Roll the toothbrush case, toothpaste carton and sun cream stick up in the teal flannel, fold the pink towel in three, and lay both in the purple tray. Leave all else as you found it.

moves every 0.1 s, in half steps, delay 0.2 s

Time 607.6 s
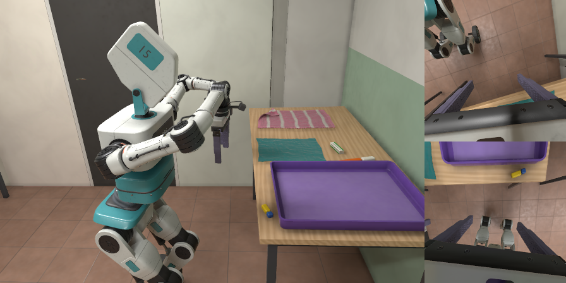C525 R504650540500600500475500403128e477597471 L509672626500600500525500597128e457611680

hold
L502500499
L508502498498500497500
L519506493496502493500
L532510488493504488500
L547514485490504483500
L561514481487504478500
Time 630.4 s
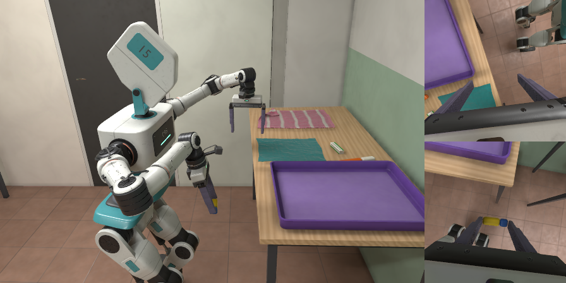C525 R493675488526597499495500400075e444615422 L535649592500600500402500522128e499608652

B499500502
B498500508
B496500517
B494500527
R501500502 L499500503 B491500536
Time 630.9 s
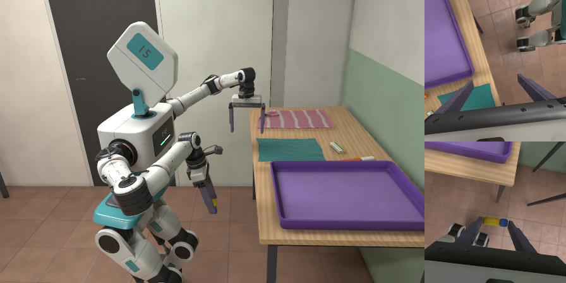C525 R494675490526597499497500400075e446615423 L534649594500600500402500521128e495608655

B489499544
B487499551
B486499558
L498500501 B485499564
R501500502 B483499569
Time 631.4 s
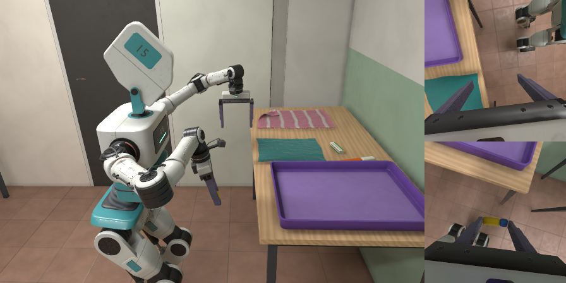C525 R497675503525597503511500401075e458615429 L522649612500600500400500507128e476608666

B482499573
B481499576
B481499579
B481499580
L498500501 B481498579
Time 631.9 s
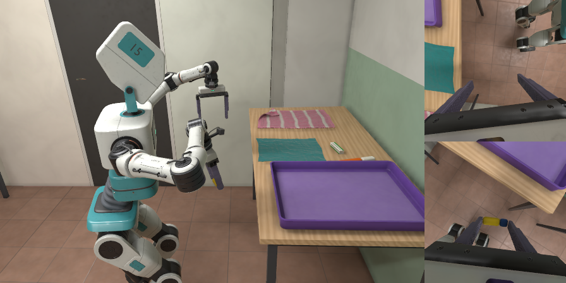C525 R497675532523597510540500408075e484615453 L488649643500600500403500477128e423608682

B481498578
B481499576
B482499572
B483499568
L502500499 B485499563
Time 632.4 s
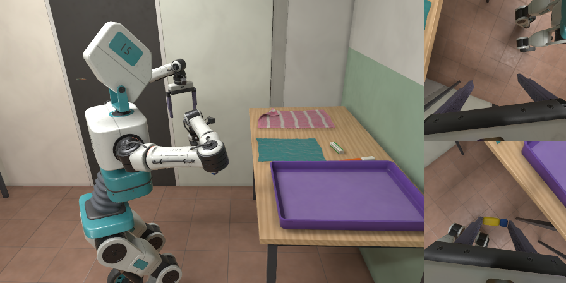C525 R488675560519597517565500424075e500615480 L447649663500600500414500449128e374608681

L502500499 B487499557
B488499550
L502500499 B489500542
B492500534
R499500498 B494500525
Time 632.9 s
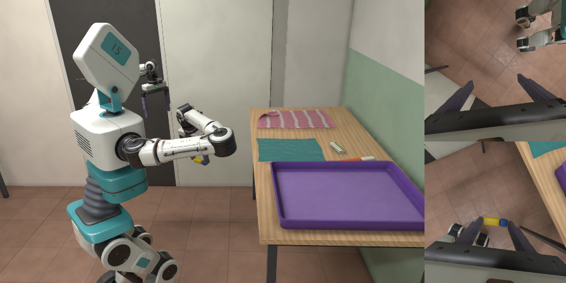C525 R477675577515597520580500441075e505615501 L413649669501600500428500431128e341608671

R502500499 L503500501 B496500516
L504500500 B498500508
R502500499 L502500499 B503500504
B510500506
B518500511
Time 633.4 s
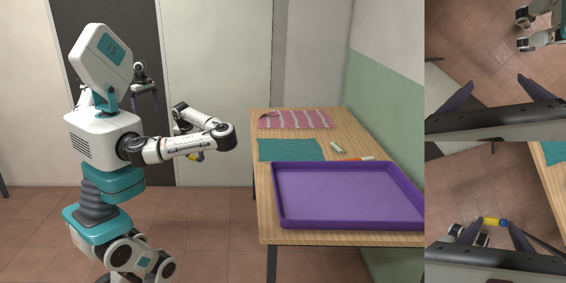C525 R472675582514597522584500446075e507615507 L403649669500600500433500426128e333608668

B526500517
B534501523
B541501527
R499500503 B547501531
B553502535
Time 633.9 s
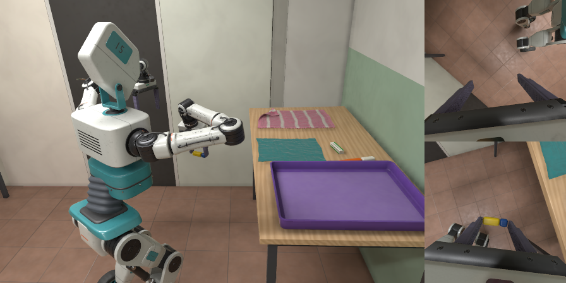C525 R479675598512597523588500452075e519615527 L404649681500600500437500422128e334608676

B558502538
L499502503 B562502541
B565503543
L498500501 B567503545
B569503546
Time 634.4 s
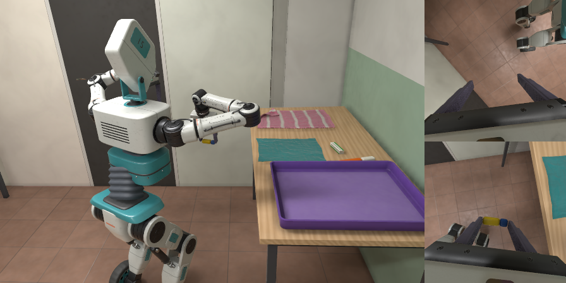C525 R490675636509597524594500465075e541615574 L404649707500600500449500414128e336608693

B570503546
B569503545
B567503545
B564503543
B561502541
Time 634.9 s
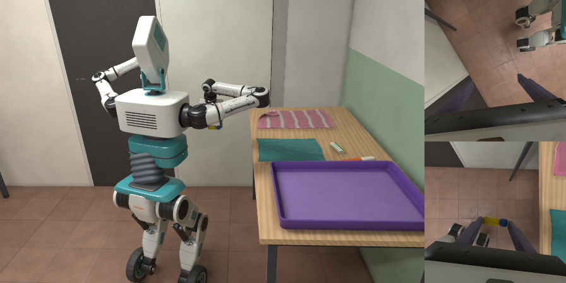C525 R496675684504597525598500482075e557615632 L399649739500600500465500406128e334608713

B557502538
B553502535
B547501531
B540501526
B532501521
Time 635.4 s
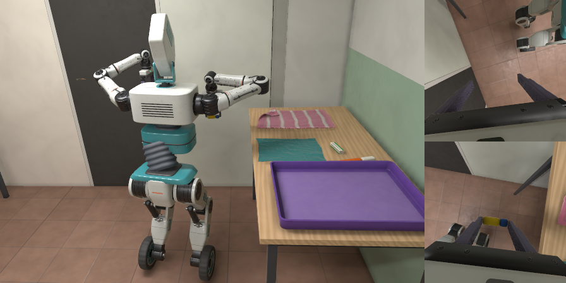C525 R494675725501597525600500497074e562615680 L390649765500600500480500402128e330608728

B525500517
L502500499 B518500512
B510500506
R501500497
B501500495
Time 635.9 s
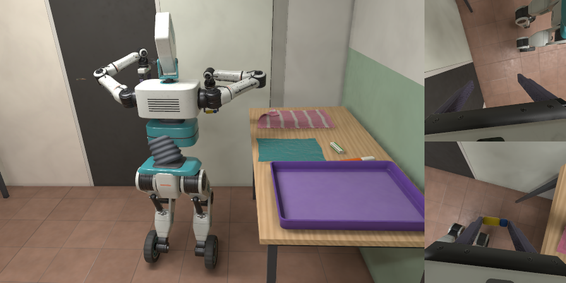C525 R492675744499597525600500503074e562615700 L385650776500600500486500401128e328608735

B503500488
R501500502 L501500502 B507500482
B509500477
B511500471
B513499464
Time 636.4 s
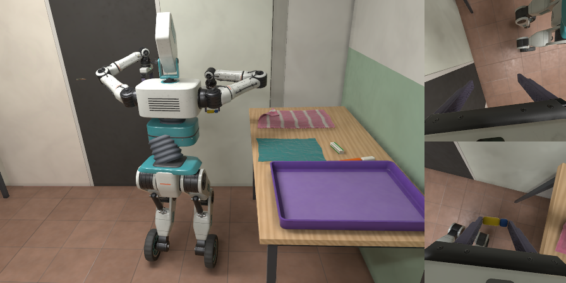C525 R495675743500597526600500499074e565615696 L390649780500600500482500402128e332608742

R502500499 L503500501 B515499459
B517499454
B518499448
B520499443
B521499439
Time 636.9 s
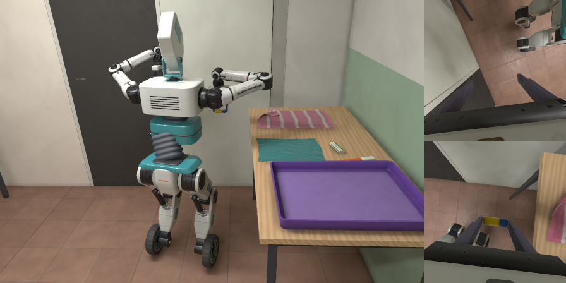C525 R510675740504597525599500484074e572615682 L412649793500600500467500406128e351608767

R500500500500502500500 B523499436
B524499432
B525498428
R502500499 L503500501 B526498425
B528498423
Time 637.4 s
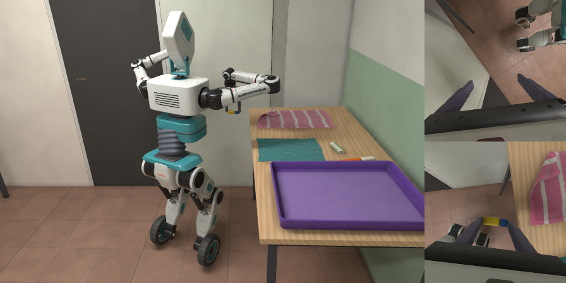C525 R532675732510597524591500459074e578615659 L450649807500600500445500416128e385608797

B528498421
B529498419
B529498417
L500500500500502500500 B529498417
B529497417
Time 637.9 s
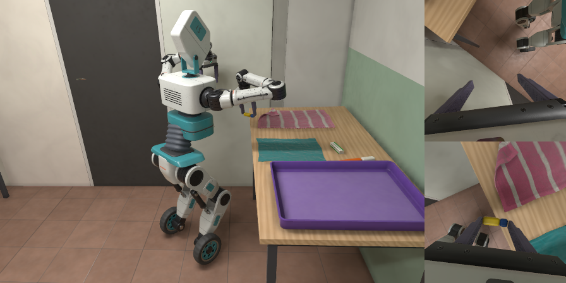C525 R553675716516597520577500436074e578615636 L495649811500600500424500434128e425608817

B530497417
B529498417
B528498419
B528498421
L499498498 B528498423
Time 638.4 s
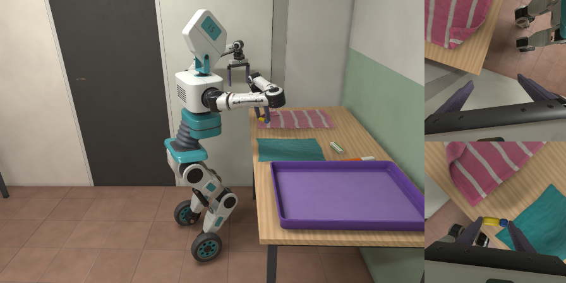C525 R573675688522597513550500413074e566615602 L552650798500600500406500466128e493608828

B527498425
B525498428
B524499431
R500500500 B523499435
B521499439
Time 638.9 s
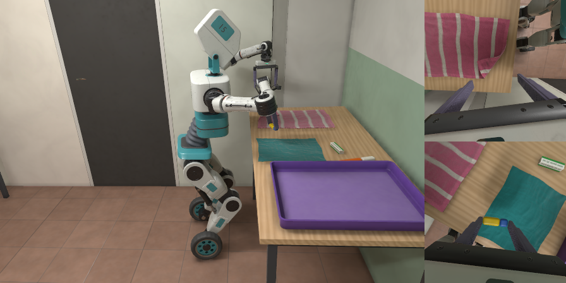C525 R581675661525597506523500403074e550615582 L592649772500600500400500494128e544608818

B520499444
L498500501 B518499448
B516499453
B515499459
B513500465
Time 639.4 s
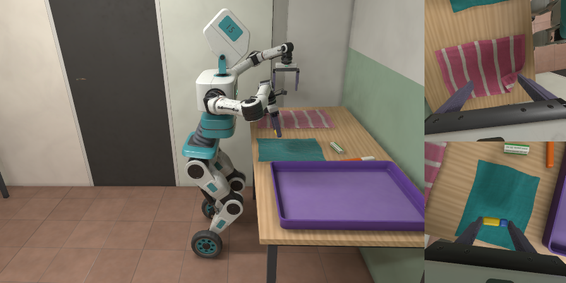C525 R582675640526597500501500400074e535615570 L617649746500600500401500516128e579608802

R501500502 B510500470
L499500503500498500500 B508500476
B506500482
R501500502 L499500503 B504500488
R501500502
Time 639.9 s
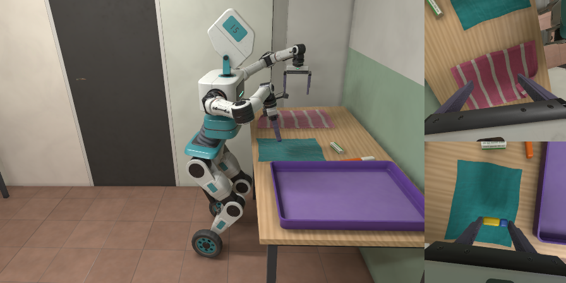C525 R580675630526597498490500401074e527615565 L627649731500600500404500527128e593608793

hold
R500500500500498500500
hold
hold
R497518499 L507506480496498500460e503496494
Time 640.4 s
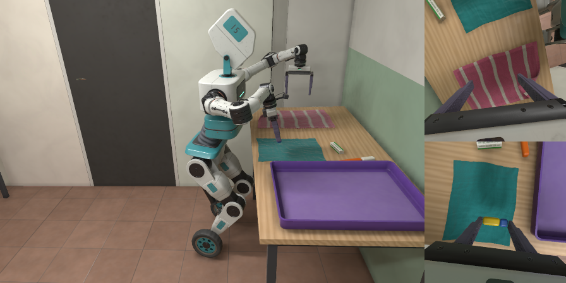C525 R580675628525597497488500401074e526615565 L628649729500600500404500528128e596608791

R494540497 L516514456491496501460e507488484
R495556496 L524522430487492501460e514492473
R499564498499502498500 L529526414482490501500
R499562498 L531530406478490501460
R498554501 L534530404478490501460
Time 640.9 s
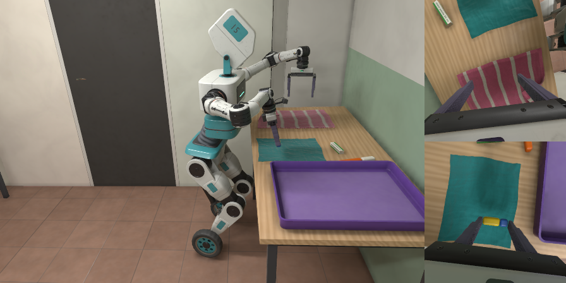C525 R579685627525597497488500401074e526620564 L632653717499600492403501524109e599607785

R498540501 L534528404479488500467
R500526500 L533528402479488500500
R500512500 L534528404477490500500
L534528404477490500500
R500500500 L534526404478488501500
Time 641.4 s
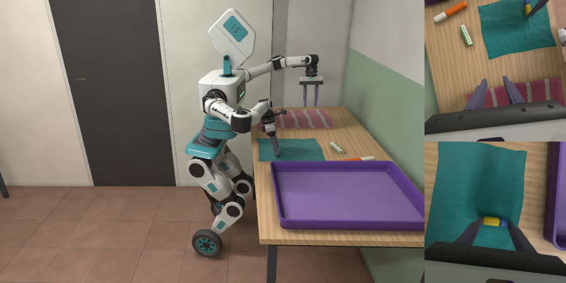C525 R579696628526597496488500401074e526625564 L641661691499596473401502514047e606612771

L534526404478488501500
L536526403478490499500
L534528404478490499500
L534528404478488501500
L537526404478488501500
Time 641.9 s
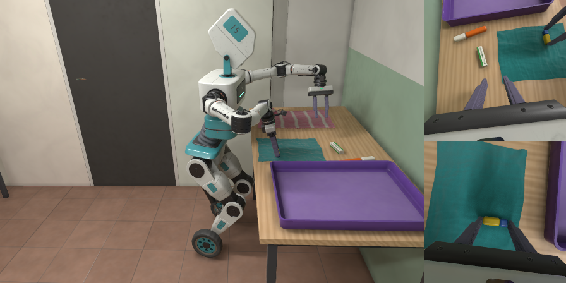C525 R579696628526597496488500401074e526625564 L650669664501589455400502503047e610620756

L535526405478488499500
L534524411479490500500
L528518428484492500500
R500500500500500500511 L519514450487494498500
L511508475
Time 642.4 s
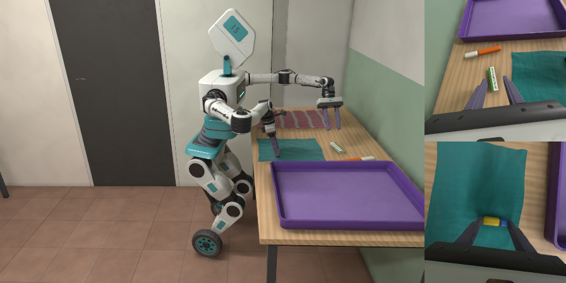C525 R579696627526597496487500401074e526625564 L659676639504579439400500493047e610628738

L505502493497498499500
hold
hold
hold
R500476500 L502522503500498500500
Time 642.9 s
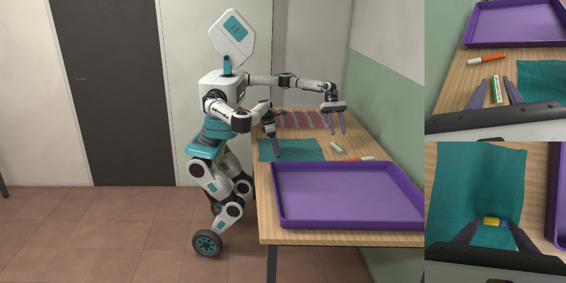C525 R579696628526597496488500401085e526625564 L661677634506577436400500491047e609630736

R502450499501500502497 L504546507
R510434497501508502500 L504562507500498500500
R519434493504518502500 L503564505500496500497
R529458490505528504500 L501560502
R537486488505534504500e524486514 L500548500
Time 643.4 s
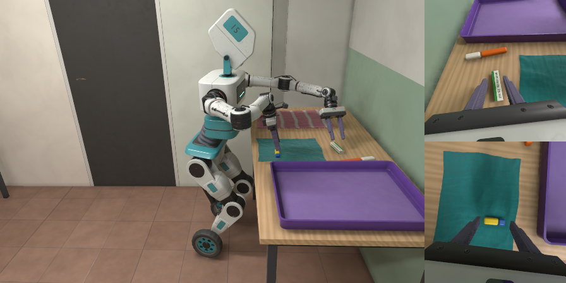C525 R581683627525597496481501402084e526620564 L662689635507577436401500488047e609636737

R539498487505536504497 L500528500
R538498485505536504500 L500508500500500500496
R538500485505536504497 L500500500500500500497
R539500487505536504500 L500498500
R539500487505536504497 L501500502500500500497
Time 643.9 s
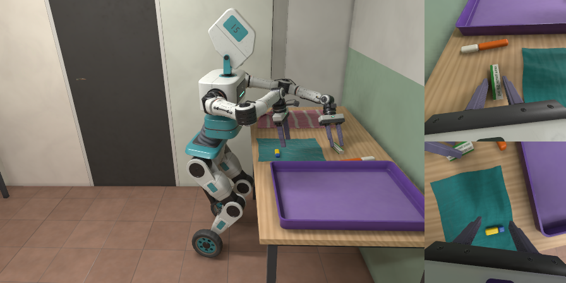C525 R591681623518598494449504414076e533618568 L661696635507577436401500488041e609639736

R539498487505536504500
R537498488505536504497 L500500500
R537498488506536503500
R540500489506536503497
R540500489505536504500
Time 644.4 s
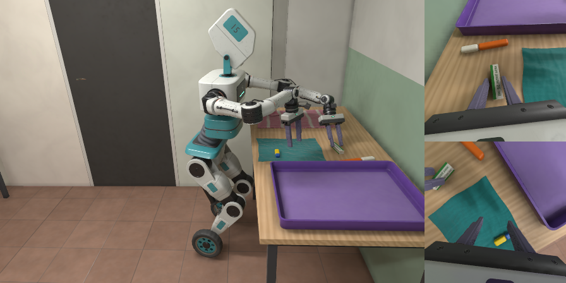C525 R602681619511599494422505437070e540618572 L662696636507577436401500488038e609639736

R537500488505534504497 L500500500500500500497
R537498488505534504500
R539498487505536504497
R540498489505536504500
R540500489505536501497
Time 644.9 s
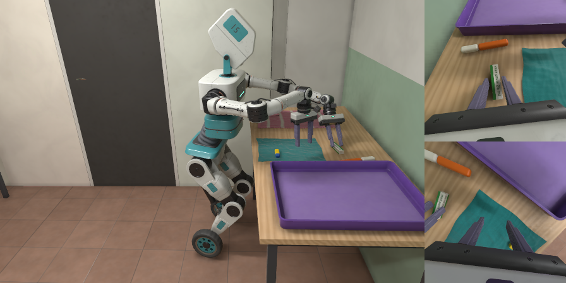C525 R612681616504600496405503467061e547619578 L661696635507577436401500488035e609639736

R540498489505536501500
R540498489507536500497
R541498490510536497500
R541498490512534493497
R541498490513532490500
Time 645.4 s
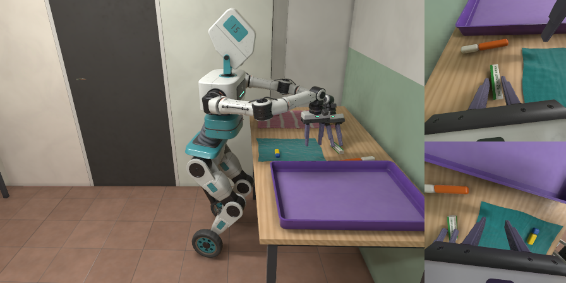C525 R623680613502600503400502502056e552619583 L662696636507577436401500488035e609639736

R542500492512532489497
R542498492512532489500e496502498
R543498491514532488500e499500498
R542496489514532488500
R542498489514532488500
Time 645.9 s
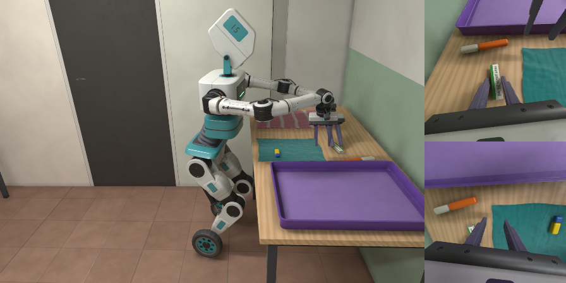C525 R635680610514598513406509534050e553621583 L661696636507577436401500488035e609639736

R543498491514532488500
R542498489514532488500
R542496489514532488500
R542496489514532488500
R542496489514532488500
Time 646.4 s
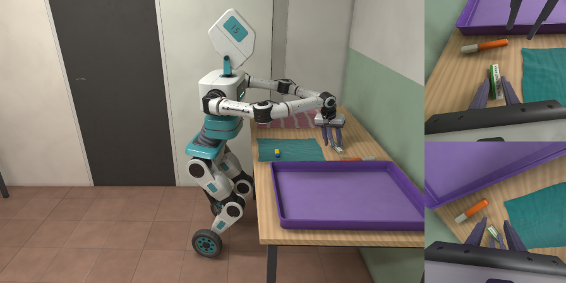C525 R645679608528594518421513560050e553623583 L662696636507577436401500488035e609639736

R541496488514532488500
R541498488514534488500
R541498488514534488500
R543496487514532488500
R543494487514532488500
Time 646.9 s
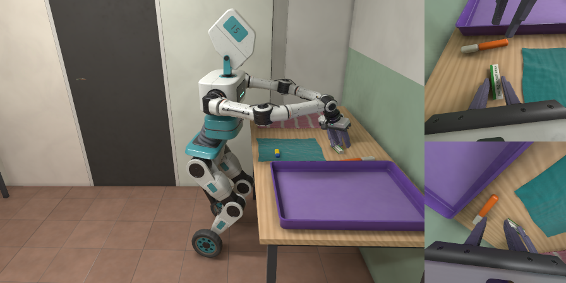C525 R657679604545588518445511583050e552625583 L662696636507577436401500488035e609639736

R541496488514532488500
R541498488512532489500
R539498487512530489500
R531496489510524490500
R523496491508518493500
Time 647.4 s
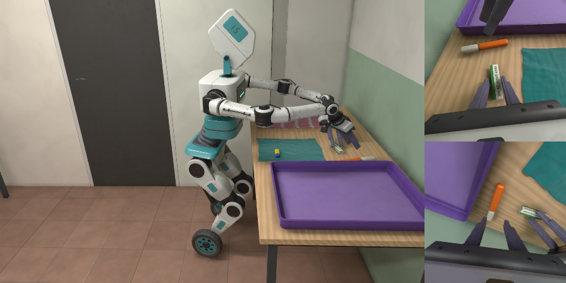C525 R670677600560579512476503597050e554628585 L662696636507577436401500488035e609639736

R512498497
hold
hold
L500500500500500500497
L500500500500500500496
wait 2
